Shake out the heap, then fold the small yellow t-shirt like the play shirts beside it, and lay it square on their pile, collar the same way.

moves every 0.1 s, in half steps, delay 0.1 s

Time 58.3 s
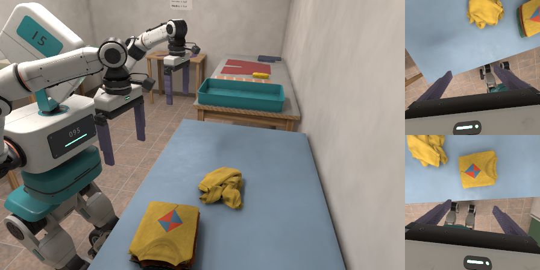C529 R451602404500600500459500409128e380558392 L480600502500600500459500409128e430560550

hold
R500496500 L500496500
R500486500e500486500 L500486500e500486500
R500474500e500472500 L500474500e500472502
R500462500e500462500 L500462500e500462500
R500454500e502460502 L500454500e500458496
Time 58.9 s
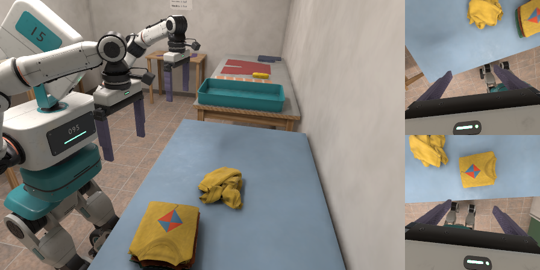C529 R451598404500600500459500409128e380555392 L480596501500600500459500409128e430557550

R500450500e502460504 L500450500e500456496
R500456500e502460502 L500456500e500458498
R500460502e500460500 L500460500e500460500
R500460500e500460500 L500460500e500460500
R500460500e500460500 L500460500e500460500
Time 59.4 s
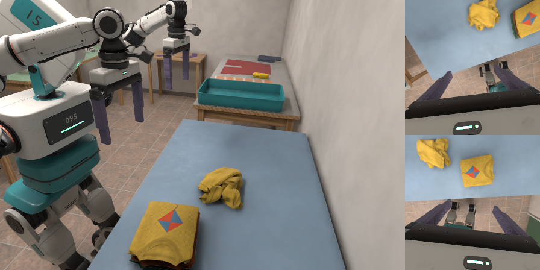C529 R451585404500600500459500409128e381544393 L480583502500600500459500409128e430546550

R500460500e500460500 L500460500e500460500
R500460500e500460500 L500460500e500460500
R500462500e500460500 L500462500e500460500
R500462500e500460500 L500462500e500460500
R500462500e500460498 L500462500e500460500
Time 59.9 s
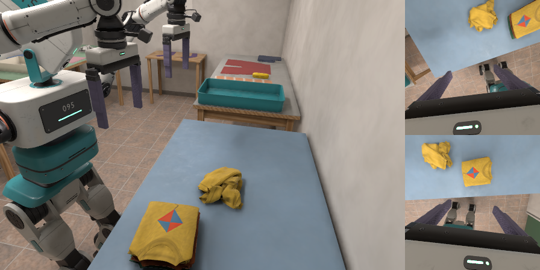C529 R451574404500600500459500409128e381533393 L480572502500600500459500409128e430535549

R500460500e500460498 L500460500e500460500
R500462500e498460498 L500462500e500460502
R500470500e496458496 L500470500e502462506
R500484500e496470496 L500484500e502476506
hold
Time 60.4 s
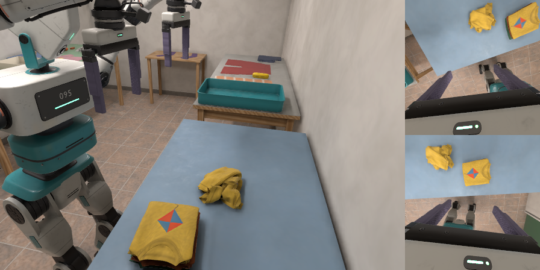C529 R450565404500600500459500409128e380521392 L480562501500600500459500409128e430523550

hold
hold
hold
hold
B500500502
B500500508
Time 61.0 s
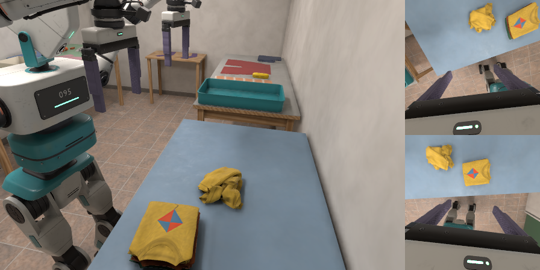C529 R451565404500600500459500409128e380521392 L480562502500600500459500409128e430523550

B500500518
B500500528
L500500504 B500500538
R502500502 B500500547
B500500554
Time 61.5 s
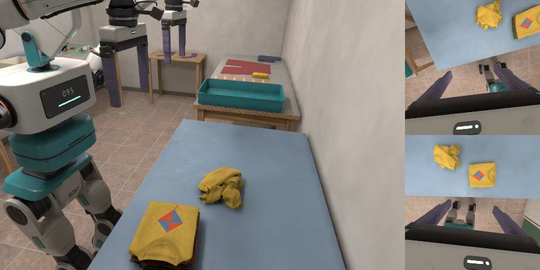C529 R457565414500600500468500405128e387521395 L477562514500600500468500405128e424523557

B500500561
R500498502 B500500567
B500500573
L500500502 B500500576
B500500578
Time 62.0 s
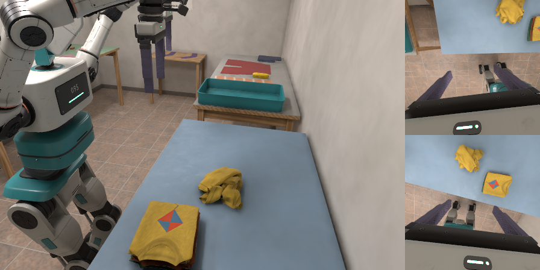C529 R469565442500600500493500400128e405521405 L463562544500600500493500400128e402523571

B500500579
R500500500 B500500579
B500500578
B500500575
B500500571
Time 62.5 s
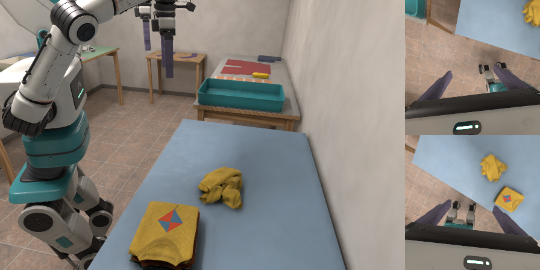C529 R473565478500600500523500403128e423521423 L437563573500600500523500403128e371523581

B500500565
B500500559
B500500552
R500500497 B500500544
L501498499 B500500535
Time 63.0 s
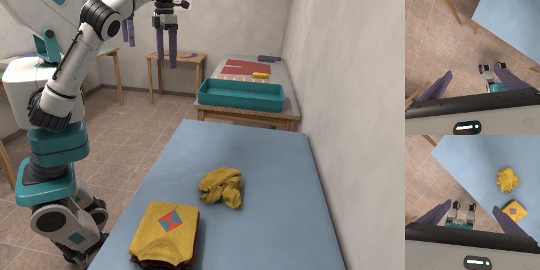C529 R469565505500600500544500410128e434521441 L413562589500600500544500410128e345523582

B500500525
R502500499 B500500515
L502500499 B501500506
B509500500
R502500499 B523500499
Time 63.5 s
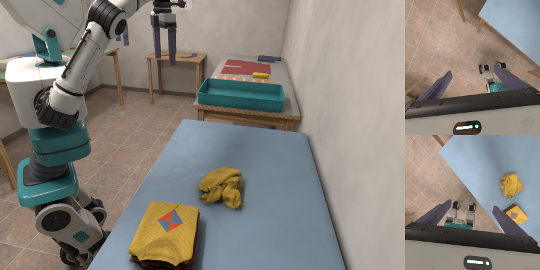C529 R468564512500600500550500413128e437521448 L406562593500600500550500414128e338523581

B538500500
B550500500
L505504504 B556500500
B558500500
B554500500
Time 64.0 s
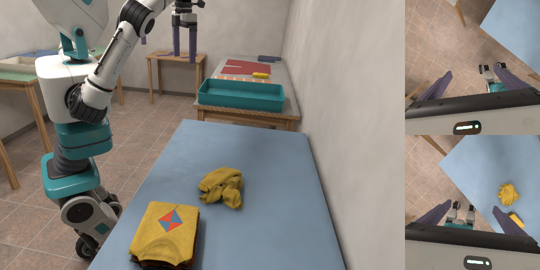C529 R489565524500600500550500413128e455521458 L427562605500600500550500414128e355523591

B546500500
B535500500
B520500500
B506500498
B499500491
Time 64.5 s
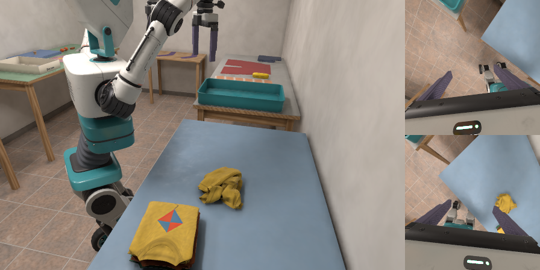C529 R506565534499600500550500413128e474521469 L444563615500600500550500414128e375523602

B498500480
B500500468
R504502499 L504502499 B501500458
L503500497 B501500448
R500500497 B500500440
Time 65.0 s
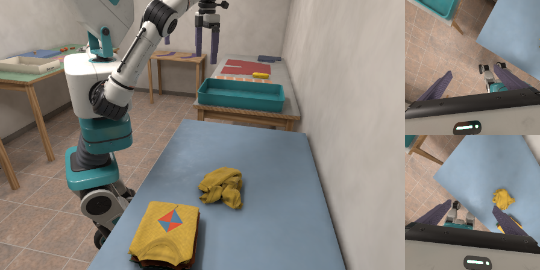C529 R509565521500600500540500408128e471521462 L456563608500600500540500408128e384523603

R500500497 B500500433
L501500499 B500500428
B500500424
B500500423
B500500424
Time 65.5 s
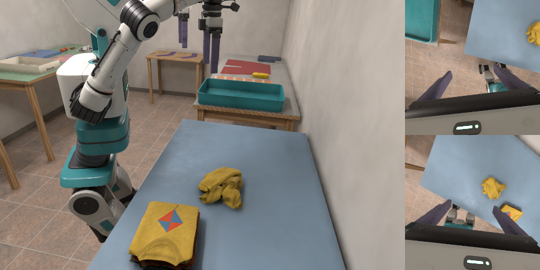C529 R511565488500600500514500401128e460521442 L484562586500600500514500401128e412523601

B500500426
B500500430
B500500436
B500500443
L499500502 B500500452
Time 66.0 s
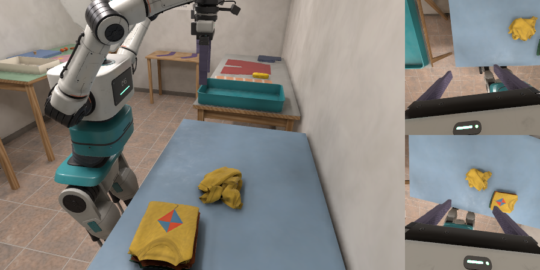C529 R504565455500600501485501401128e439521424 L506562557500600500486500401128e444523590

B500500462
B500500473
R500500502 L500500502 B500500485
R501500504 L499500504
hold
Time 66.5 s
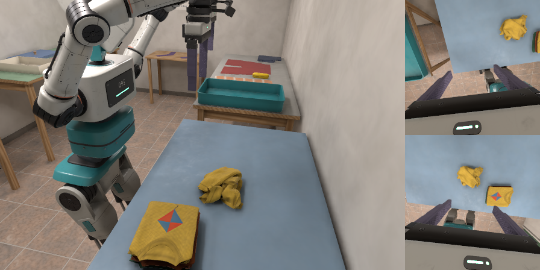C529 R500565445500600500477500403128e433521420 L511562546500600500477500403128e452523585

R500500502
hold
hold
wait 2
E494502
E473509
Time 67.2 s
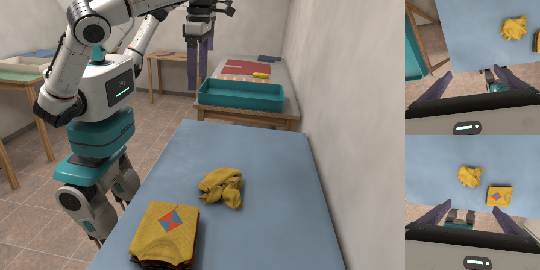C529 R500565446500600500477500403128e433521420 L510562547500600500477500403128e452523585

E443518
E416527
E406530
E419526
E449517
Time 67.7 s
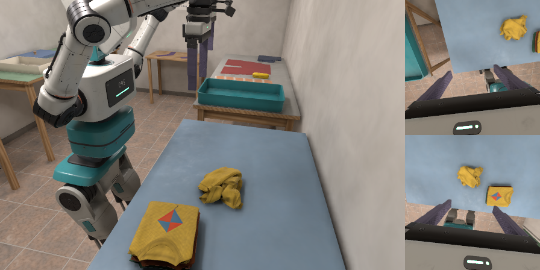C529 R500565446500600500477500403128e433521420 L510562547500600500477500403128e452523585

hold
hold
hold
hold
hold
hold
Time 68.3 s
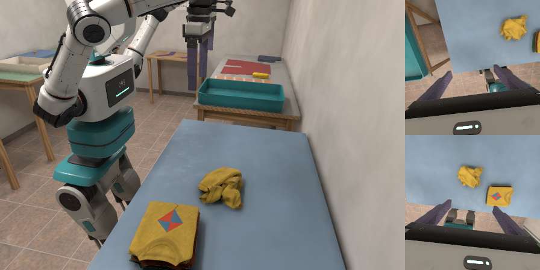C529 R500565446500600500477500403128e433521420 L510562547500600500477500403128e452523585

hold
R501502504502500499500
R504508511506502500500
R507514521513506500500
R512520532519508500500
R515526546525510500500
R517528558530514503500
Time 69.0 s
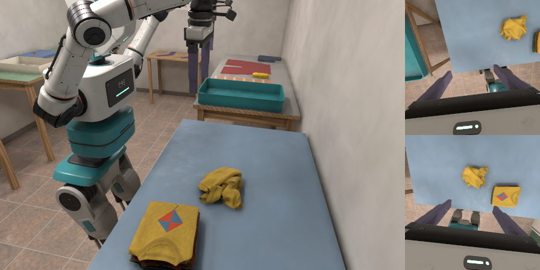C529 R501567450500600509473509404128e434522418 L510562547500600500477500403128e452523585

R516526568537518505500e509514476
R517524577544524507500e508516472
R517516585550530511500
R516506589556536517500
R517494591561540524500
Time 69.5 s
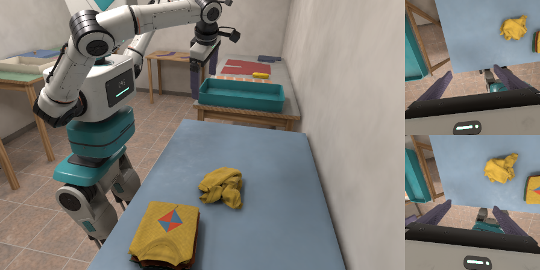C529 R506574472500587549450543424128e438529409 L510562547500600500477500403128e452523585

R522480587563546532500
R527468577566552540500
R536458564569556549500
R544454545572558559500
R556456522573560569500
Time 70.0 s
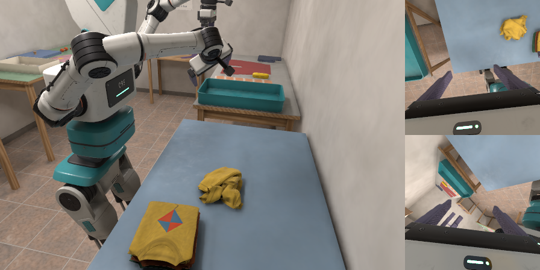C529 R513568492508551586414547480128e441537399 L510562547500600500477500403128e452523585

R566466497572560580500
R574480474570560586500
R577502454568560593500
R576524437567560596500
R571548426568558598500
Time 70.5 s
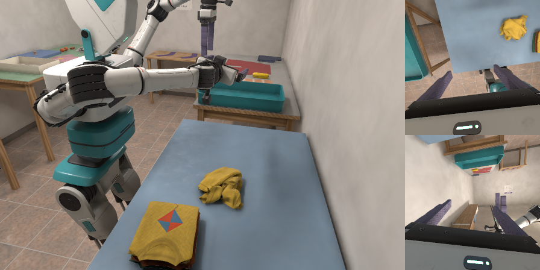C529 R531562489542507591416465542128e441551386 L510562547500600500477500403128e452523585

R557574418566556598500
R539600414562554600500
R515620417556552600500
R494632422551550597500
R476634421544550591500
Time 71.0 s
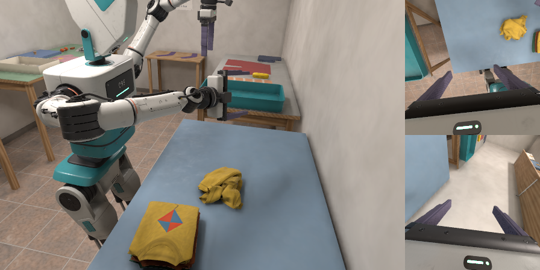C529 R544584468575518563508402519128e437565375 L510562547500600500477500403128e452523585

R465630419537550582500e477544474
R456618422529548575500e475544475
R442610426522546568500e477538480
R432600434519542563500e475528483
R424590443515540560500e479524486
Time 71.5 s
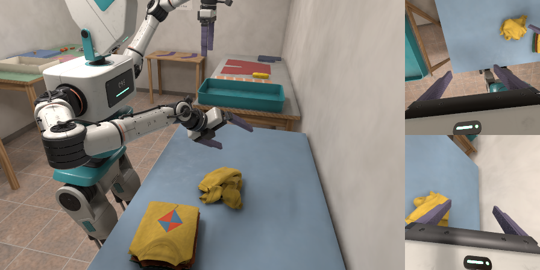C529 R533618446570558541571437468128e430577368 L511562547500600500477500403128e452523585

R421580450512536555500e482524489
R421566456508532550500e479520488
R422556462506528544500e482518491
R429544469504524539500e485516492
R437534474502518533500e488510495
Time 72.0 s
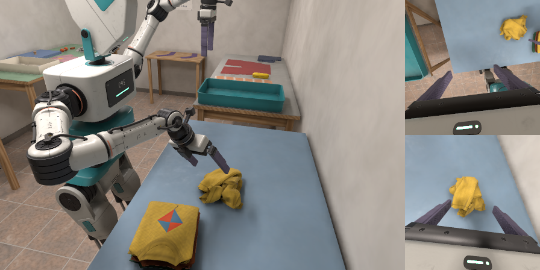C529 R509640432544585529575484436128e422584363 L510562547500600500477500403128e452523585

R447526479500516527500e491512497
R457518485500512521500
R469514489501508516500
R483508493499504511500
R492504496
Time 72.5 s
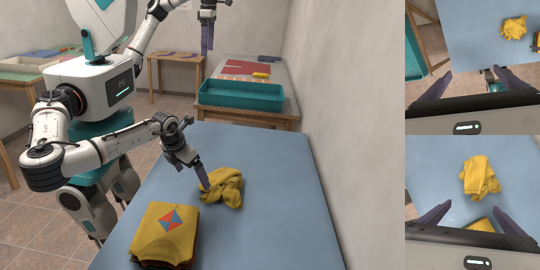C529 R497645428528592526568500427128e420586363 L510562547500600500477500403128e452523586

hold
hold
R508516506498500501476
R516534511498500501460
R518542515499500503460
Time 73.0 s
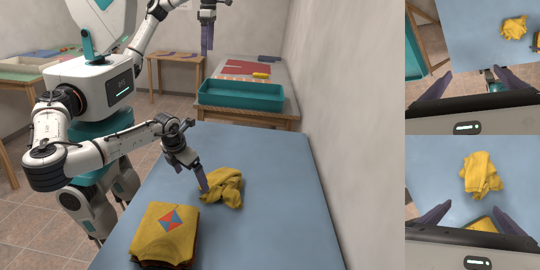C529 R498649429527593525568500427128e422587364 L510562547500600500477500403128e452523586

R517540513497500503460
R514538512497500503460
R514538512498500501460
R512538511498500501460
R511540509498500501467
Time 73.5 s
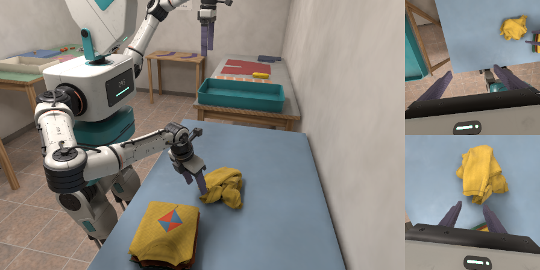C529 R502660432524594523568500427047e429592367 L510562547500600500477500403128e452523586

R511540509
R511540509
R509536510
R507532508
R506526504
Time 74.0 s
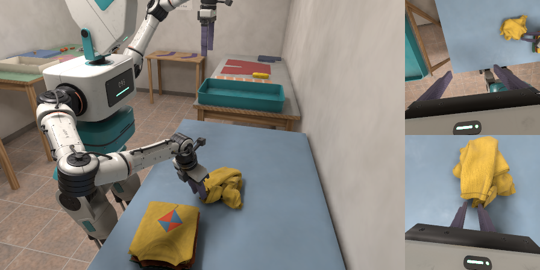C529 R504670435524594522568500427033e432596370 L510562547500600500477500403128e452523586

R506518504
R503510503
R503506501
hold
R500502500
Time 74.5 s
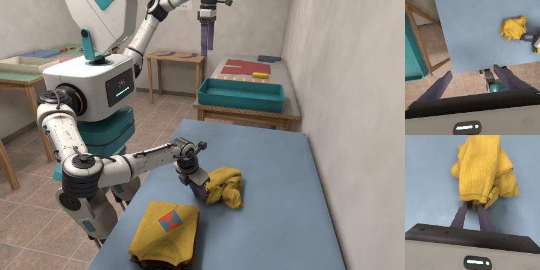C529 R505673435525594522568500427033e433598371 L510562547500600500477500403128e452523586

hold
hold
R500502500501500502494
hold
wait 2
R498502501500500500494
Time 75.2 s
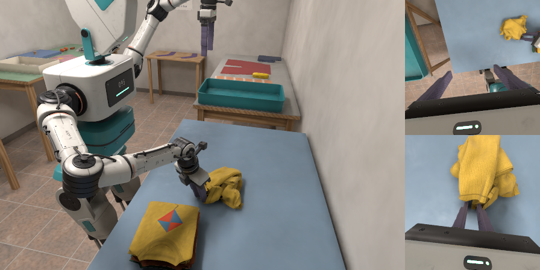C529 R505673435524594522568500427027e434598371 L510562547500600500477500403128e452523586

hold
hold
R500502500
R500502500500500500494
hold
hold
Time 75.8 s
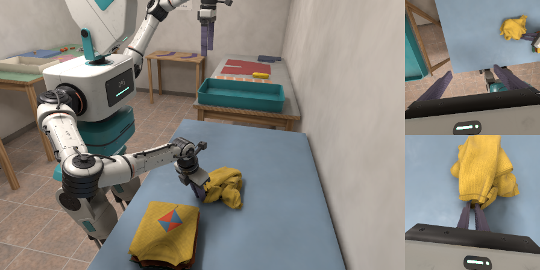C529 R505673435525594522568500427015e433598371 L510562547500600500477500403128e452523586

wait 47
R500502500501500502494
hold
R500502500500500500494
hold
hold
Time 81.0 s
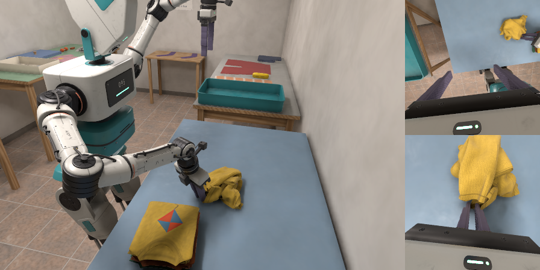C529 R505673435524594522568500427011e434598371 L510562547500600500477500403128e452523586

hold
R500502500501500502495
hold
hold
hold
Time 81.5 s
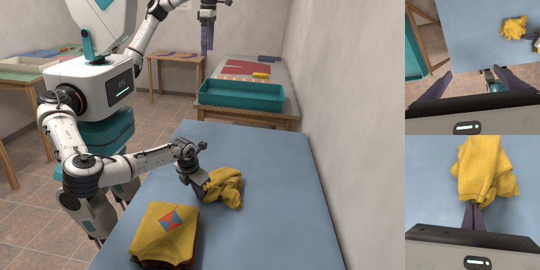C529 R505673435524595522568500427003e434598371 L510562547500600500477500403128e452523586

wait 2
R499486503
R497470505
R497460505e501476496
R497458505
R497454505
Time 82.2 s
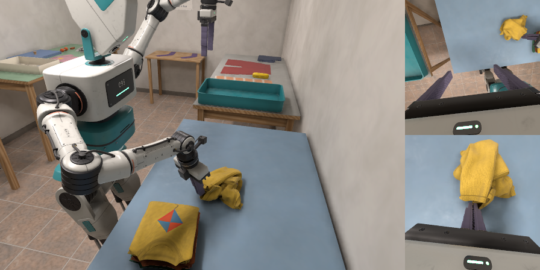C529 R505667436524595522568500426003e434595371 L510562547500600500477500403128e452523585

R498450507
R498448507501500497500
R499444509504500494500
R499440511506498494500
R499434511506498494500
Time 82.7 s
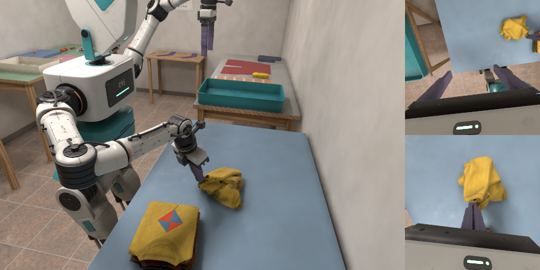C529 R504653438526593524568500427003e433590370 L510562547500600500477500403128e452523585

R499432511504498494500
R500428513506498494500e497472497
R500426513506498494500e495470497
R499424511506498494500
R500424513507498496500
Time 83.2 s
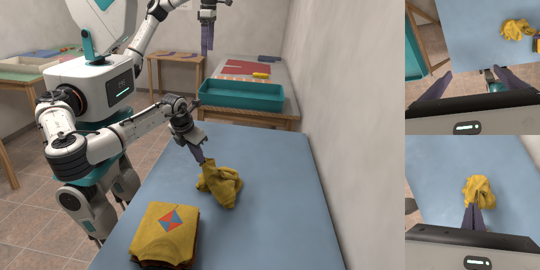C529 R504633441532590530569500428003e431583368 L510562547500600500477500403128e452523585

R500424513507498496500
R500424513504498494500
R501424515504500494500
R501426515506500494500
R498428513506498494500e499474503
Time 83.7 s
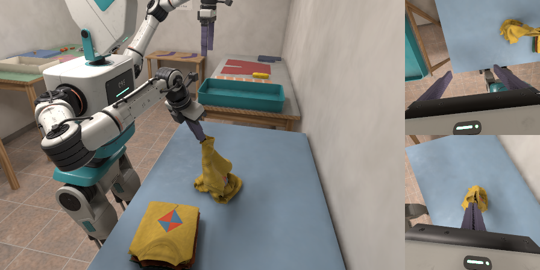C529 R504612445536587535570500428003e431577369 L510562547500600500477500403128e452523585

R498428513506498494500e499470504
R499430515506498494500e502474506
R499432515506500494500e502478506
R499432515508500493500e502480506
R499430515508498493500e502480506
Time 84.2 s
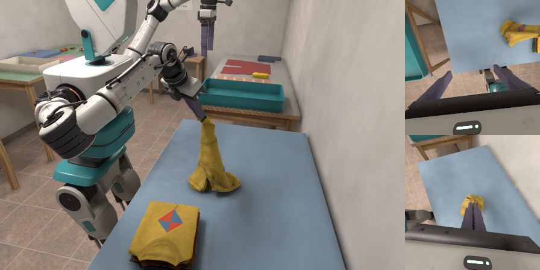C529 R504591449541581541570500429003e432569370 L511562547500600500477500403128e452523585

R497430516506498494500e502476508
R497432516506498494500e503474510
R497432516506498494500
R497432516506500492500
R497432516506500492500
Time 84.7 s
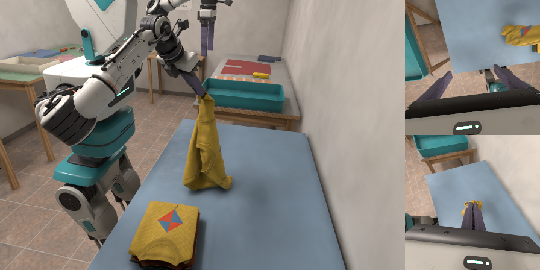C529 R503573453545577546572500430003e433563373 L510562547500600500477500403128e452523585

R497432516508498493500
R495432518508498493500
R495434518506500494500
R495434518506500494500
R495434518506498494500e499470515
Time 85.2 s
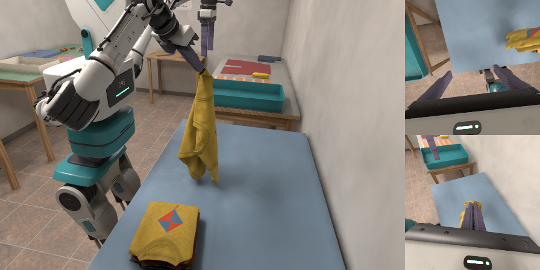C529 R502555458549571551572500430003e435556377 L510562547500600500477500403128e452523585

R495432518508498491500
R494432519508498491500
R495438516506500494500
R497462509
hold
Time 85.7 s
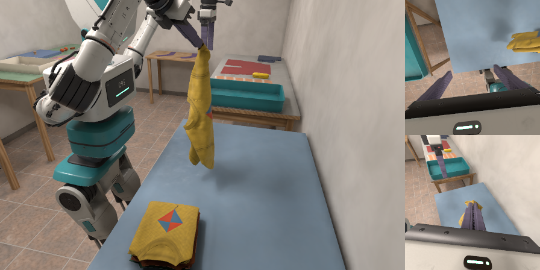C529 R500538462552565555573500431003e435549382 L510562547500600500477500403128e452523585

hold
hold
hold
R501500502
hold
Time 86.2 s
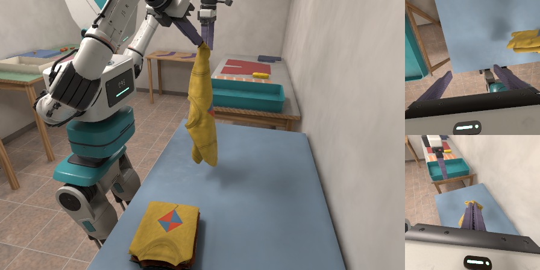C529 R500537463553564555572500431003e435548382 L510562547500600500477500403128e452523585

hold
hold
hold
hold
hold
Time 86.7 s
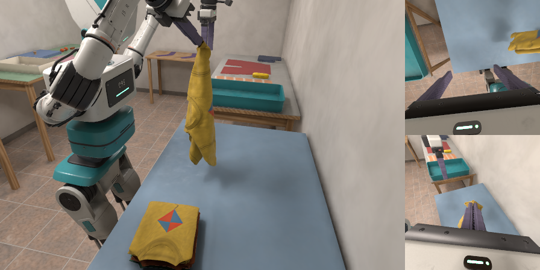C529 R500537463553565555572500431003e435548382 L510562547500600500477500403128e452523585

hold
hold
hold
hold
hold
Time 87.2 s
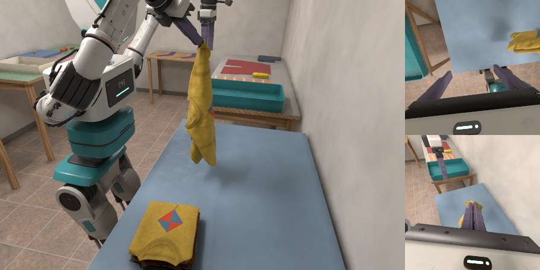C529 R500537463553565555572500431003e435548382 L510562547500600500477500403128e452523585

hold
hold
hold
hold
hold
